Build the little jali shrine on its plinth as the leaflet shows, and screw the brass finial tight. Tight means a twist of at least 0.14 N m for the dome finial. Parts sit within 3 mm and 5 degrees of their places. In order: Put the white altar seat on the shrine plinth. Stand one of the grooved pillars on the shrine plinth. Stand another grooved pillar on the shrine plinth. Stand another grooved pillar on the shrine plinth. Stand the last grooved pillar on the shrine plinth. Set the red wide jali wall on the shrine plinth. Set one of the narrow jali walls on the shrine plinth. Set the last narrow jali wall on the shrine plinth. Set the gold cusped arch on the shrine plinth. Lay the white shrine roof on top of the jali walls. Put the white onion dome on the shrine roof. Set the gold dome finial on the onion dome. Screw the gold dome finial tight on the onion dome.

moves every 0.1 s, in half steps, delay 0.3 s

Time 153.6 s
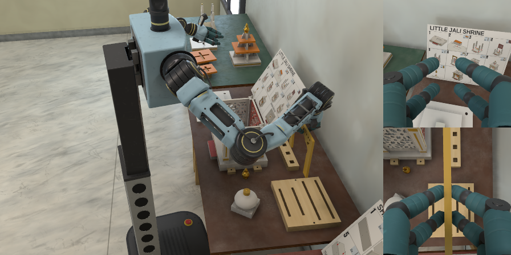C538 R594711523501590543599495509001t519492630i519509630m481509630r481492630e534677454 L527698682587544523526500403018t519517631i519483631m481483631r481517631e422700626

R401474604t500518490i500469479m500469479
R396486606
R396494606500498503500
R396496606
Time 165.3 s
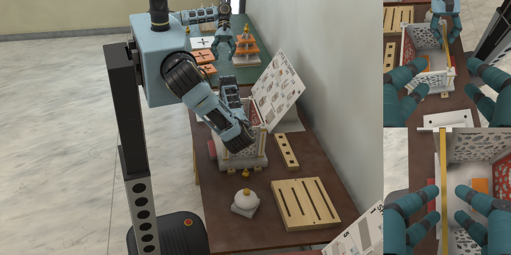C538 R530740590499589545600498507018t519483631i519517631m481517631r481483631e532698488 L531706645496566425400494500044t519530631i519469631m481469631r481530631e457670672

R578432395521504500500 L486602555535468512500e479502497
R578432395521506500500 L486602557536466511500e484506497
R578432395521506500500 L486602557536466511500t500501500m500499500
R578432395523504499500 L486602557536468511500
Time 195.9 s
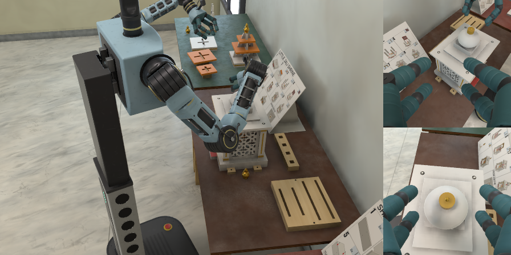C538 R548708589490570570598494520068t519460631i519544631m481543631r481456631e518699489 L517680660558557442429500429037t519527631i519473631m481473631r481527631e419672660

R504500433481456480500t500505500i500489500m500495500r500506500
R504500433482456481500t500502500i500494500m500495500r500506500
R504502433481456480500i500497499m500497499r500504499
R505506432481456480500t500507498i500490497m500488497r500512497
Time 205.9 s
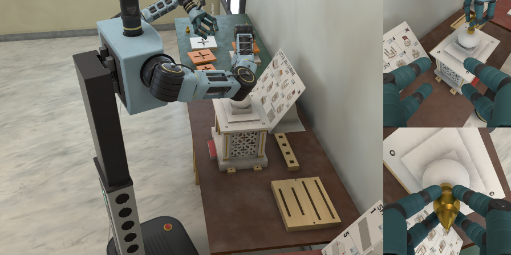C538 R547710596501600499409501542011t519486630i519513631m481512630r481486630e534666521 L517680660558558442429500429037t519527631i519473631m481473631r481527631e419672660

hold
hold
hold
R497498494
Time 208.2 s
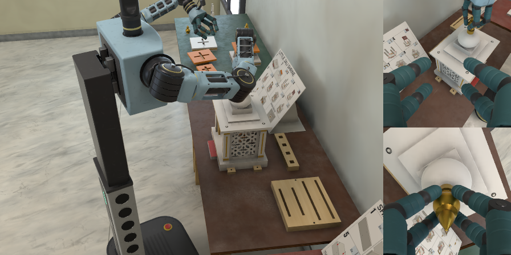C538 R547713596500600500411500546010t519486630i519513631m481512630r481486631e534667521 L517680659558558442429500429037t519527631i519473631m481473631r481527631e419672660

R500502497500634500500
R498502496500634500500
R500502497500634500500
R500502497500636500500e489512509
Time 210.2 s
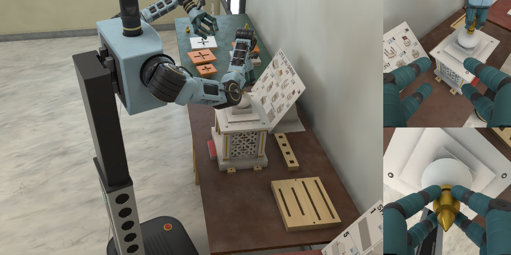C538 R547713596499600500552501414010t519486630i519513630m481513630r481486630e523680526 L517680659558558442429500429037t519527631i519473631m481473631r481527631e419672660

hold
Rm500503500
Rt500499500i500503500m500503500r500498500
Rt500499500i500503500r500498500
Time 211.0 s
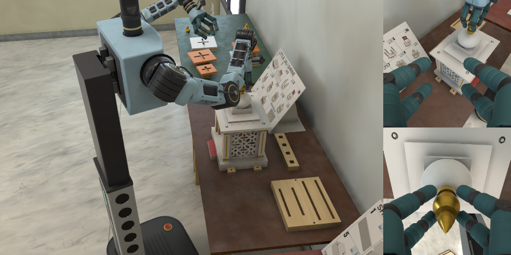C538 R547713596499600500516500401023t519480631i519520630m481519630r481480631e522681527 L517680659558558442429500429037t519527631i519473631m481473631r481527631e419672660

R498498496500358500500
R498498496501354501500e526474489
R500498497501354501500
R500498497501354501500
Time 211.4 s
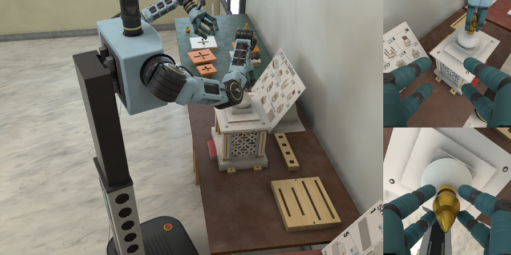C538 R547713596500600499573500432025t519479631i519521631m481521631r481479631e525678525 L517680659558558442429500429037t519527631i519473631m481473631r481527631e419672660

R498498496501354501500
R498498496501354501500
R498496496501354501500
R500496497501354501500
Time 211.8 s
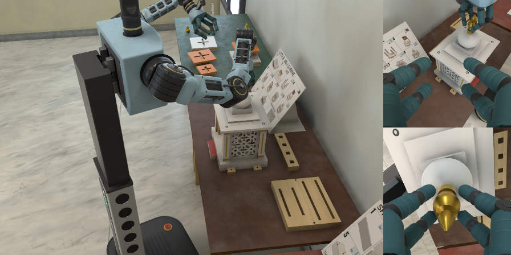C538 R547713596500600499600500508025t519479632i519521631m481521631r481479631e528675523 L517680659558558442429500429037t519527631i519473631m481473631r481527631e419672660

R498498496501354501500e517474493
R498498496501354501500
R498498496501354501500
R500498497503354500500
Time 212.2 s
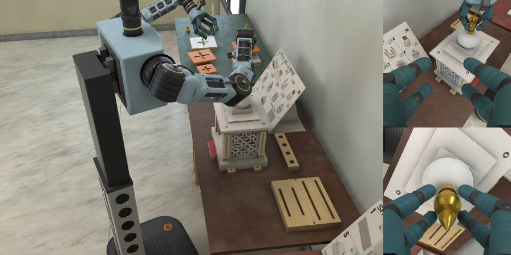C538 R547713596499600500562501579025t519479632i519521631m481521631r481479631e531672522 L517680659558557442429500429037t519527631i519473631m481473631r481527631e419672660

R500498497503354500500
R497498497500354500500
R498498496500354500500
R498498496500354500500
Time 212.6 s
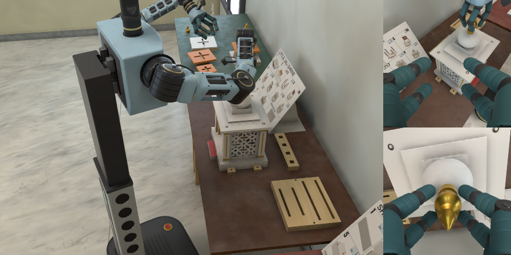C538 R547713596499600500484500599025t519479632i519521631m481521631r481479631e533668521 L517680659558558442429500429037t519527631i519473631m481473631r481527631e419672660

R498498496501354501500
R500498497503354500500e508476500
R498498496501354499500
R498498496501352499500
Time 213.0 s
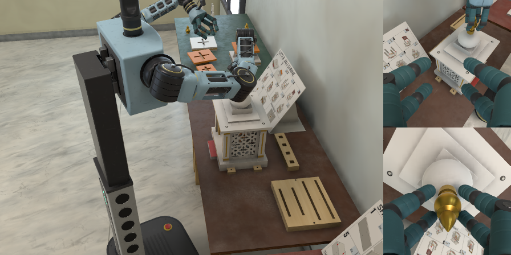C538 R547713596499600500417499556025t519479632i519521631m481521631r481479631e534666520 L517680660558558442429500429037t519527631i519473631m481473631r481527631e419672660

R498498496500352500500
R498498496500354500500
R500496497501354501500t500506500i500494500m500495500r500504501
R498498496503354500500
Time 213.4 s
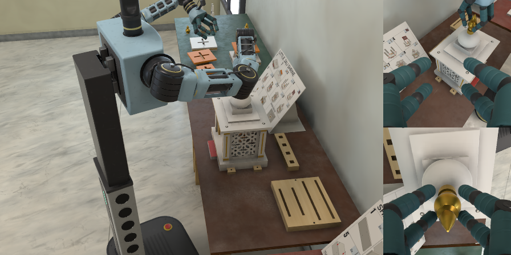C538 R547713596499600500401499486025t519479632i519521631m481521631r481479631e536663520 L517680659558558442429500429037t519527631i519473631m481473631r481527631e419672660

R498498496503378500500t500506500m500494500r500504501
R498498496501422499500t500504500i500496500m500495500r500505500
Rt500506498i500493497m500493497r500508497
Rt500509496i500488495m500488495r500513494
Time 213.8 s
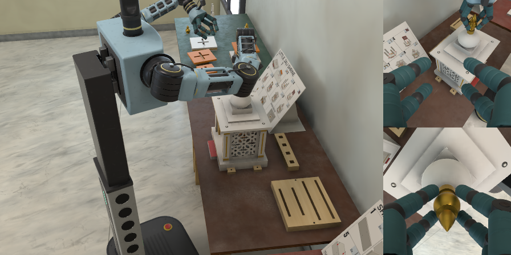C538 R547713596499600500449500414015t519485632i519516631m481517631r481482632e536661520 L517680660558558442429500429037t519527631i519473631m481473631r481527631e419672660

Ri500489495
Rt499504498i500494498m500493497r500507497
Rt499502499i500496499m500495498r500505498
R497496497500508500500t499503499i500495498m500493497r500506498
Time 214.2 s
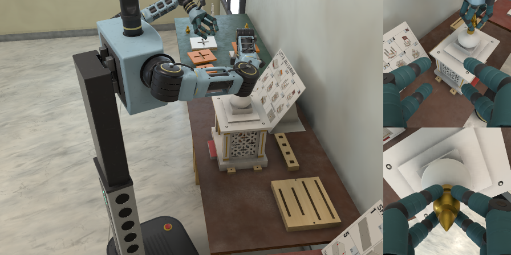C538 R547713596500600500464500407007t519489630i519512630m481513630r481486630e536661520 L517680660558558442429500429037t519527631i519473631m481473631r481527631e419672660

R497496497500546500500i500494498r500507498
R497498497500590500500i500493497m500492497r500508497e497502506
R498498496500622500500
R498498496500638500500t500505498i500493497m500491497r500509497
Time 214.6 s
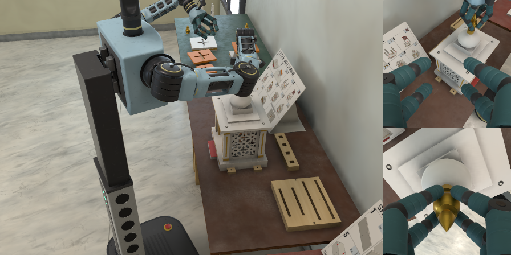C538 R547713596500600500461500408007t519489630i519512630m481514630r481486630e536661520 L517680659558558442429500429037t519527631i519473631m481473631r481527631e419672660

R500498497500644500500i500492497m500490496r500510496
R500498497500646500500t499506497i500490496m500489495
R498498496499648501500i500491496m500490496
R498498496499648501500t499505498
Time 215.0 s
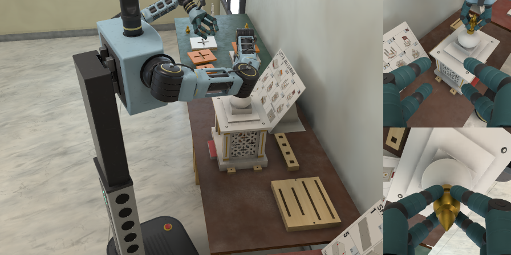C538 R547713596500600500408500460006t519489630i519511630m481513630r481487630e536662520 L517680659558558442429500429037t519527631i519473631m481473631r481527631e419672660

R498498496499646501500t500506498m500490496r500510496e493510507
R500498497500646500500i500490496m500489496r500511496
R498498496499646499500
R498498496499646499500
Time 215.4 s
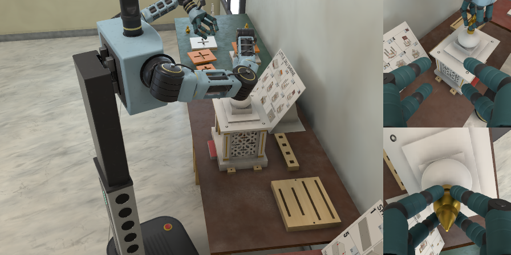C538 R547713596499600500409499541006t519489630i519511630m481513630r481487630e535665520 L517680660558558442429500429037t519527631i519473631m481473631r481527631e419672660

R498498496500646500500t499505498i500491496m500490496r500510496
R500498497500648500500t499504498i500492496m500491496r500509496
R498498496500648500500i500493497m500492497r500508497
R498498496500646500500t499503499m500493497r500507497e491512510
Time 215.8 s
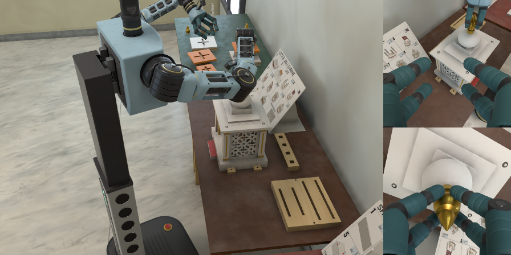C538 R547713596499600500467500595005t519490630i519511630m481512630r481488630e534668521 L517680660558558442429500429037t519527631i519473631m481473631r481527631e419672660

R498498496500646500500t499504499m500492497
R498498496500646500500i500492497r500509496
R498498496500646500500
R498498496500648500500
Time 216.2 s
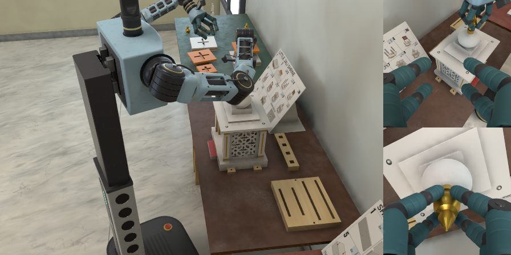C538 R547713596499600500548500588006t519489630i519511630m481513630r481487630e532670521 L517680660558558442429500429037t519527631i519473631m481473631r481527631e419672660

R498498496500648500500i500494497r500507497
R498498496500646500500t499503498m500493497
R498498496499646499500i500495498m500494498r500506498e484514512
R498498496499646499500t499503499
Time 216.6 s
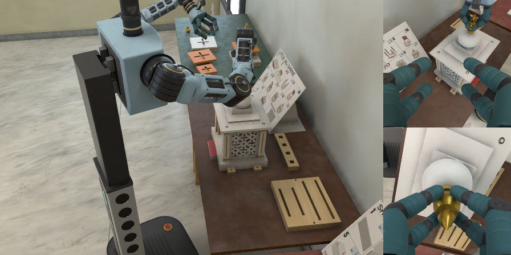C538 R547713596499600500597501524005t519489630i519511630m481513630r481487630e529674523 L517680660558558442429500429037t519527631i519473631m481473631r481527631e419672660

R498498496499646499500t500505498i500493497m500492496r500509496
R497498497500646500500t500506498i500491497m500490496r500510496
R497498497500646500500t500502499i500496498m500494498r500506497
R498498496500640500500t499495500i500504500m500503500r500498499
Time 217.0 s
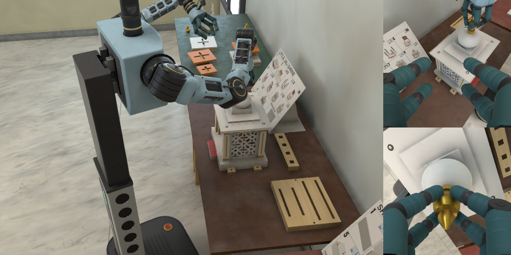C538 R548713596499600500584500445006t519489630i519511630m481513630r481487630e526677524 L517680660558558442429500429037t519527631i519473631m481473631r481527631e419672660

R497498497500602500500t499490501i500510501m500508501r500493501
Rt499490501i500511501m500509501r500492501
Rt500491501i500510501m500508501r500492501
Rt500497501i500505501m500504501r500495501
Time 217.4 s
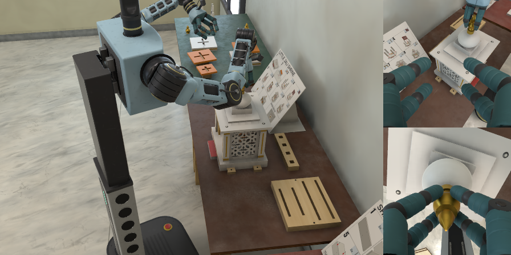C538 R547713596499600500523501403012t519485630i519514630m481515630r481485630e522681527 L517680659558558442429500429037t519527631i519473631m481473631r481527631e419672660

Ri500501500m500501500r500498500
Rt500501500i500499500
R498498496500476500500t500501500i500499500r500501500e510488498
R498498496500432500500
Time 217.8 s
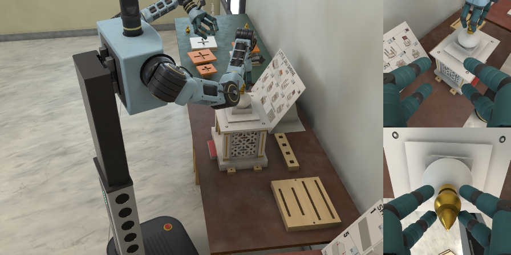C538 R547713596499600500513500401028t519478631i519522631m481522631r481478631e522681527 L517680660558558442429500429037t519527631i519473631m481473631r481527631e419672660

R498498496500392500500
R500498497500368500500
R500498494500358500500
R500498497501356501500
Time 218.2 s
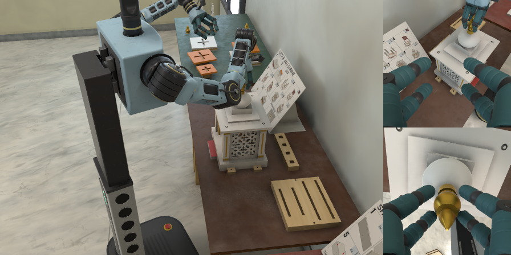C538 R547713596499600500541500409026t519479631i519521631m481521631r481479631e523679526 L517680659558557442429500429037t519527631i519473631m481473631r481527631e419672660

R498498496501354501500
R498498496501354501500e524474489
R498498496501354501500
R500498494501354501500
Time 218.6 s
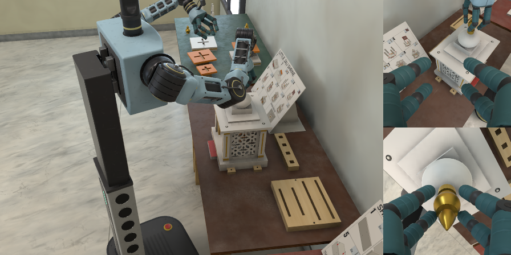C538 R547713596500600499594500467026t519479631i519521631m481521631r481479631e527676524 L517680659558557442429500429037t519527631i519473631m481473631r481527631e419672660

R500498497501354501500
R498498496501354501500
R500498497501354501500
R498498496501354501500
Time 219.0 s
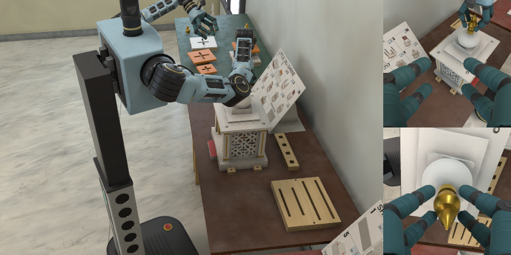C538 R547713596500600500588501547026t519479631i519521631m481521631r481479631e530673522 L517680659558558442429500429037t519527631i519473631m481473631r481527631e419672660

R498498496501354501500
R498498496501354501500
R498498496501354501500e513474498
R500498497501354499500
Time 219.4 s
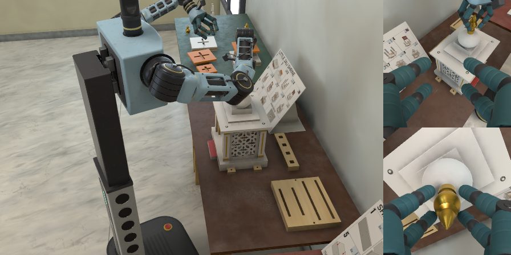C538 R547713596499600500526500597026t519479631i519521631m481521631r481479631e532670521 L517680659558557442429500429037t519527631i519473631m481473631r481527631e419672660

R500498497501354499500
R498500496500354500500
R498498496500354500500
R498500496501354501500
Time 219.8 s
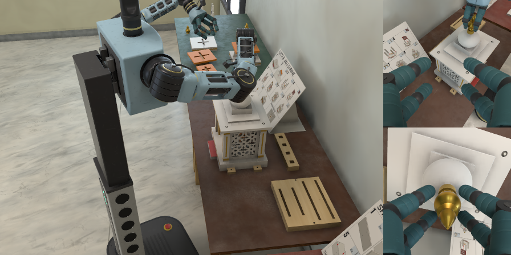C538 R547713596500600500455500589026t519479631i519521631m481521631r481479631e534667521 L517680659558558442429500429037t519527631i519473631m481473631r481527631e419672660

R500498497501354501500
R500498497503354500500
R498498496501354499500
R498498496501354499500
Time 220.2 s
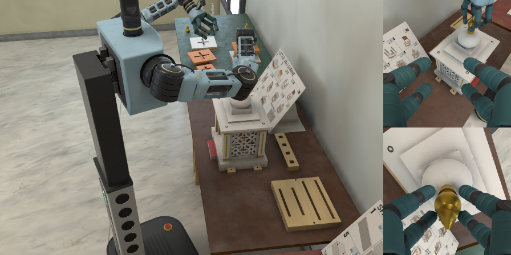C538 R547713596499600500402499518026t519479631i519521631m481521631r481479631e535664520 L517680659558558442429500429037t519527631i519473631m481473631r481527631e419672660

R498498496501354499500t500505500i500496500m500496500r500505500e506478503
R498498496500354500500
R498498496500378500500t500505500i500496500m500496500r500505500
R498498496501422501500t500505500i500496500m500496500r500505500
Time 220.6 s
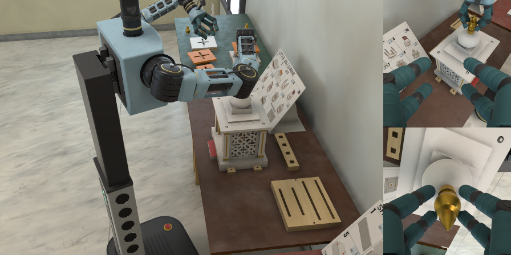C538 R547713596499600500420500440025t519480631i519521631m481521631r481480631e536662520 L517680659558558442429500429037t519527631i519473631m481473631r481527631e419672660

Ri500496500m500496500
Rt500501500i500498500m500498500r500501500
Rt500503498i500495498m500495498r500507497
Rt500506497i500491496m500490496r500512495
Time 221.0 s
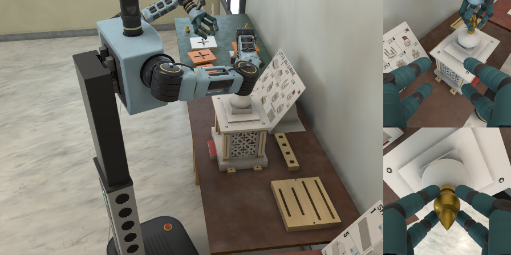C538 R547713596499600500462499408014t519486631i519516631m481516631r481484632e537660520 L517680660558558442429500429037t519527631i519473631m481473631r481527631e419672660

R498500496500508500500t500507497i500491496m500490496
R498498496500546500500t500506498i500491497m500489496r500513495
R498498496499590499500t500506498i500492497m500489496r500514495
R498498496499624499500
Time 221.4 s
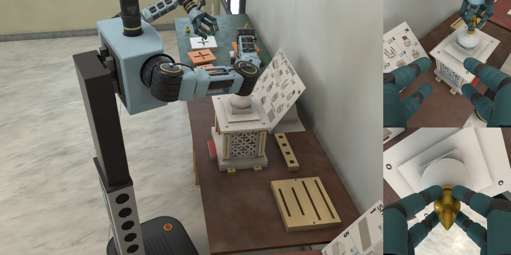C538 R547713596499600500462500407007t519488630i519512629m481513630r481486631e537660519 L517680660558558442429500429037t519527631i519473631m481473631r481527631e419672660

R498498496499638499500t500506497i500491496m500488495r500514494
R498498496500644500500t500506497i500490495m500487494r500515493
R498500496500646500500t499507497i500489495m500486493r500516492
R498498496500646500500t499505498m500486494r500515493e495510506
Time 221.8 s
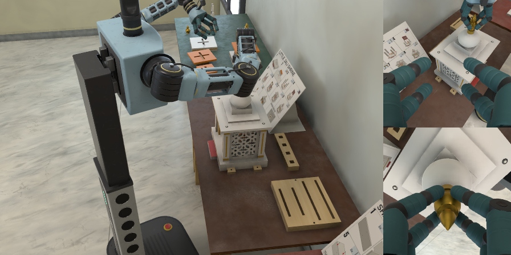C538 R547713596499600500418499443006t519490629i519512629m481513630r481487631e536662520 L517680660558558442429500429037t519527631i519473631m481473631r481527631e419672660

R498498496500646500500
R498498496499646501500t500506498m500486494r500515493
R500498497499646501500
R500498497499646501500
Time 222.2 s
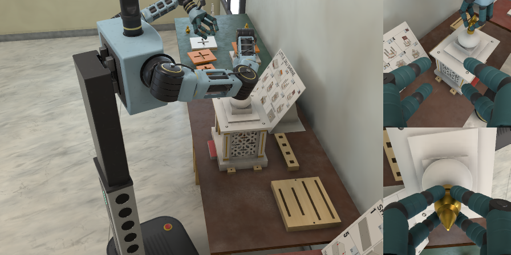C538 R547713596500600500402499521005t519490629i519511629m481513630r481488630e535664520 L517680659558558442429500429037t519527631i519473631m481473631r481527631e419672660

R498498496499646499500
R498500496499648499500e492512506
R498500496500648500500
R500498497500646500500t499505498i500490496r500513494
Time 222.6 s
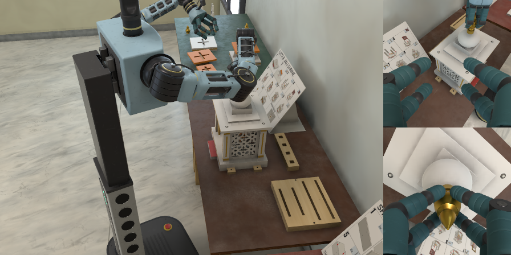C538 R547713596499600500449500586004t519491629i519511629m481512630r481488630e534667520 L517680659558558442429500429037t519527631i519473631m481473631r481527631e419672660

R500498497500646500500
R500500497500646500500m500488495r500513495
R498500496500646500500
R498500496500646500500r500512495
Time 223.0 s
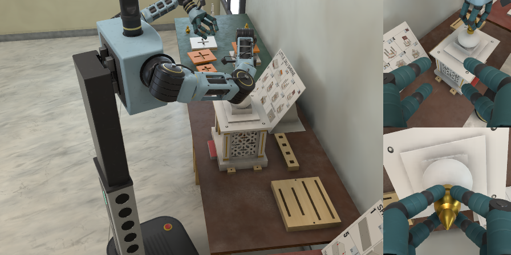C538 R547713596499600500529500596004t519491629i519511629m481512630r481488630e533669521 L517680660558558442429500429037t519527631i519473631m481473631r481527631e419672660

R498500496500646500500i501491497e488516508
R498500496500646500500t499504499m501489496
R500498494500646500500
R500500494500646500500i501492497m501490496r501511496
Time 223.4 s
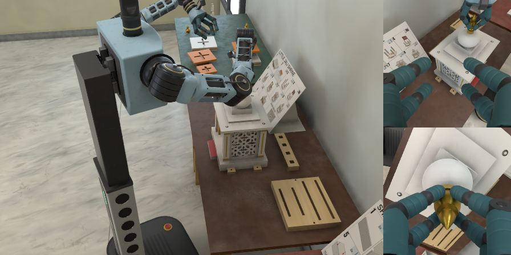C538 R547713596499600500590501544004t519490629i519511629m481512630r481488630e530673522 L517680660558558442429500429037t519527631i519473631m481473631r481527631e419672660

R498500496499648499500i501493497m501491496r501510496
R498500496499648499500t499503499i501495498m501492497r501509497
R498500496497646500500t499502499i501497499m501495498r501507498e480514517
R498500496500646500500t500501499i500499499m500498499r500502499
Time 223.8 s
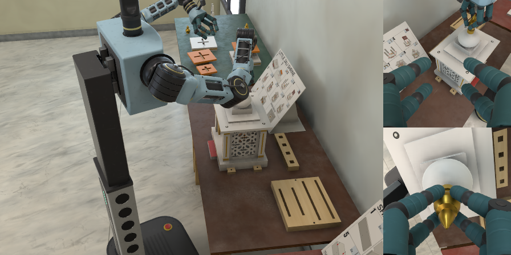C538 R547713596499600500593501464005t519490630i519511629m481512630r481488630e527676524 L517680659558558442429500429037t519527631i519473631m481473631r481527631e419672660

R498500496500638500500t500499500i500501500m500501500r500499500
R498500496500600500500t500497500i500503500m500503500r500497500
R498500496499556499500t500495500i500505500m500505500r500495500
Rt499490501i500509501m500508501r500493500
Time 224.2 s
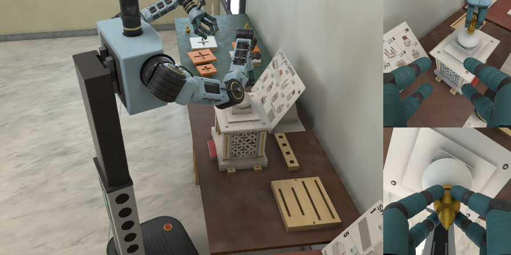C538 R547713596499600500546501411006t519489630i519512629m481512630r481487631e525679525 L517680660558558442429500429037t519527631i519473631m481473631r481527631e419672660

Rt499490501i500511502m500508501r500492500
R500498497500502500500i500506501m500504500r500493500
R500498497t500498500i500502501m500502500r500498500
Rt500501500
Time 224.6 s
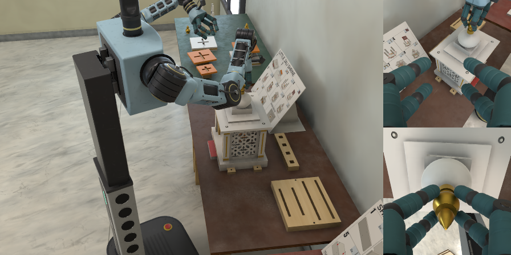C538 R547713596499600500513500401022t519481630i519519630m481519631r481481631e522680526 L517680659558558442429500429037t519527631i519473631m481473631r481527631e419672660

R497498497500476500500
R497498497500432500500
R498498496501390499500
R498500496503366500500e528476487
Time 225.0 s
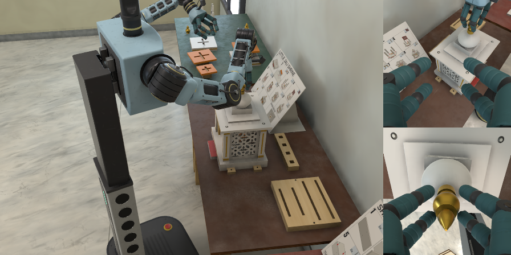C538 R547713596499600500516500401026t519479631i519521631m481521631r481478631e523680527 L517680659558558442429500429037t519527631i519473631m481473631r481527631e419672660

R500500494501356501500
R500498497501354501500
R500498494501354501500
R498498496501354501500
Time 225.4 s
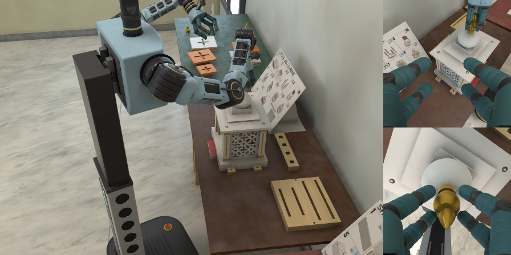C538 R547713596500600500574500432026t519479631i519521631m481521631r481478631e526677524 L517680660558558442429500429037t519527631i519473631m481473631r481527631e419672660

R498498496501354501500
R500498497501354501500
R500498497501354501500
R498500496501354499500
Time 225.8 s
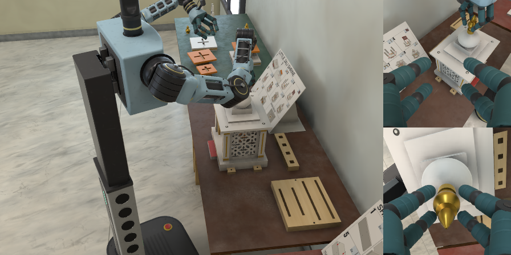C538 R547713596499600500600501508026t519479631i519521631m481521631r481478631e529674523 L517680659558557442429500429037t519527631i519473631m481473631r481527631e419672660

R498498496503352500500
R498500496501352501500e515474495
R500498497500354500500
R500500497500354500500
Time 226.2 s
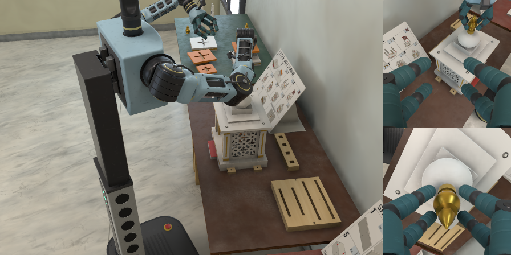C538 R547713596500600500561500579026t519479631i519521631m481521631r481478631e531671521 L517680659558558442429500429037t519527631i519473631m481473631r481527631e419672660

R500498497500354500500
R498498496501352501500
R498498496501352501500
R498500496501354501500
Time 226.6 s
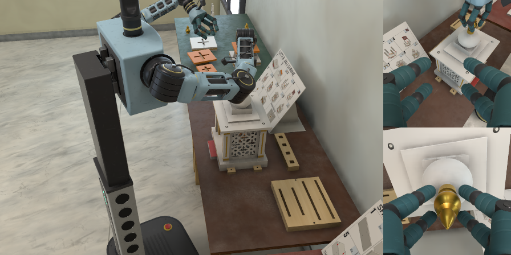C538 R547713596500600500483500599026t519479631i519521631m481521631r481478631e534668521 L517680659558558442429500429037t519527631i519473631m481473631r481527631e419672660

R498498496501354499500
R498498496501354499500
R497498497501352499500e507478501
R497498497500352500500
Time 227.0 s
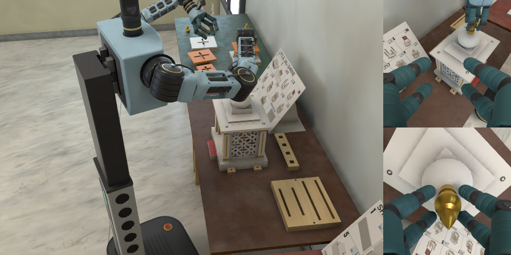C538 R548713596499600500416499554026t519479631i519521631m481521631r481478631e535665520 L517680659558558442429500429037t519527631i519473631m481473631r481527631e419672660

R498498496500354500500
R500498497501354501500
R500500497501354501500t500504500i500495500m500496500r500504500
R500500497503352500500
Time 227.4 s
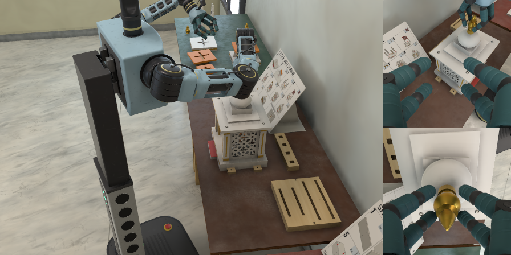C538 R547713596500600500403499475026t519479631i519521631m481521631r481478631e536662520 L517680659558558442429500429037t519527631i519473631m481473631r481527631e419672660

R498498496501378499500t500504500i500495500r500504500
R498498496501422499500t500504500i500495500m500496500r500504500
Rt500504500m500496500r500504500
Rr500504500
